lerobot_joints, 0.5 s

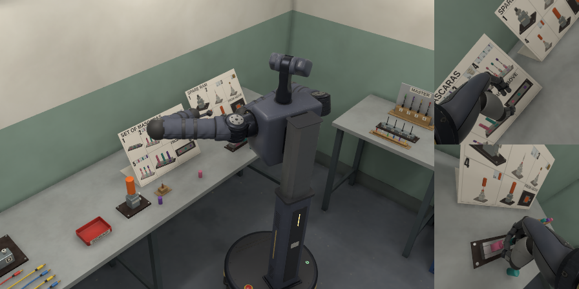R joints 73 16 -102 105 37 -95 117, 484 -18 88, 1 0 -100, 92 -38 1, 0, tips 17 40 106, 19 52 107, 6 44 74, -10 40 66, -22 39 59. L joints 103 72 -122 129 43 -56 75, 467 280 170, 0 -1 -100, -100 0 0, 31, tips 15 -24 125, 24 -70 125, 7 -70 125, -10 -41 66, -22 -39 60. Torso joints 727. Base. Camera -1287 996 1494, 72 -36 -59, -45 -89 0
{"right_j1.pos": 73.5, "right_j2.pos": 15.6, "right_j3.pos": -102.3, "right_j4.pos": 104.8, "right_j5.pos": 36.5, "right_j6.pos": -95.4, "right_j7.pos": 117.3, "right_grip.pos": 0, "right_thumb_x.pos": 17.1, "right_thumb_y.pos": 40.0, "right_thumb_z.pos": 106.1, "right_index_x.pos": 19.2, "right_index_y.pos": 51.7, "right_index_z.pos": 107.2, "right_middle_x.pos": 6.4, "right_middle_y.pos": 43.5, "right_middle_z.pos": 73.7, "right_ring_x.pos": -10.2, "right_ring_y.pos": 40.4, "right_ring_z.pos": 65.7, "right_little_x.pos": -21.7, "right_little_y.pos": 38.5, "right_little_z.pos": 59.5, "left_j1.pos": 103.2, "left_j2.pos": 71.8, "left_j3.pos": -122.4, "left_j4.pos": 128.8, "left_j5.pos": 43.1, "left_j6.pos": -56.1, "left_j7.pos": 74.7, "left_grip.pos": 32, "left_thumb_x.pos": 15.2, "left_thumb_y.pos": -23.9, "left_thumb_z.pos": 124.6, "left_index_x.pos": 23.9, "left_index_y.pos": -69.8, "left_index_z.pos": 125.5, "left_middle_x.pos": 6.5, "left_middle_y.pos": -69.6, "left_middle_z.pos": 125.0, "left_ring_x.pos": -9.9, "left_ring_y.pos": -40.6, "left_ring_z.pos": 65.6, "left_little_x.pos": -21.5, "left_little_y.pos": -38.8, "left_little_z.pos": 59.8, "t1.pos": 726.6, "forward.pos": 0.0, "left.pos": 0.0, "turn_left.pos": 0.0}

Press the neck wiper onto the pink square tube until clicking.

{"right_j1.pos": 72.8, "right_j2.pos": 15.4, "right_j3.pos": -102.9, "right_j4.pos": 104.0, "right_j5.pos": 35.9, "right_j6.pos": -94.8, "right_j7.pos": 117.3, "right_grip.pos": 1, "right_thumb_x.pos": 18.1, "right_thumb_y.pos": 47.0, "right_thumb_z.pos": 101.6, "right_index_x.pos": 20.7, "right_index_y.pos": 44.0, "right_index_z.pos": 103.8, "right_middle_x.pos": 6.4, "right_middle_y.pos": 43.6, "right_middle_z.pos": 68.5, "right_ring_x.pos": -10.2, "right_ring_y.pos": 40.4, "right_ring_z.pos": 60.6, "right_little_x.pos": -20.2, "right_little_y.pos": 39.3, "right_little_z.pos": 54.7, "left_j1.pos": 103.2, "left_j2.pos": 71.7, "left_j3.pos": -122.4, "left_j4.pos": 128.5, "left_j5.pos": 43.3, "left_j6.pos": -55.9, "left_j7.pos": 74.5, "left_grip.pos": 32, "left_thumb_x.pos": 14.5, "left_thumb_y.pos": -24.0, "left_thumb_z.pos": 124.7, "left_index_x.pos": 23.9, "left_index_y.pos": -69.5, "left_index_z.pos": 125.5, "left_middle_x.pos": 6.5, "left_middle_y.pos": -69.6, "left_middle_z.pos": 125.0, "left_ring_x.pos": -9.9, "left_ring_y.pos": -40.4, "left_ring_z.pos": 65.0, "left_little_x.pos": -21.3, "left_little_y.pos": -38.7, "left_little_z.pos": 59.8, "t1.pos": 725.9, "forward.pos": 0.0, "left.pos": 0.0, "turn_left.pos": 0.0}
